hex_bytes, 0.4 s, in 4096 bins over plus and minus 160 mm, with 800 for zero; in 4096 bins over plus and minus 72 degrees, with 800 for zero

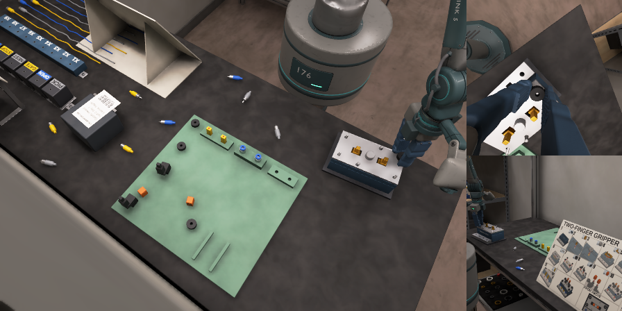R 423 724 388, 1 99 -13, 7 -13 -99, 24. Base. Camera 810, -1 87 49, 100 1 0

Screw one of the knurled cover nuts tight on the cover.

7987D77FC801755CADFFF800800800
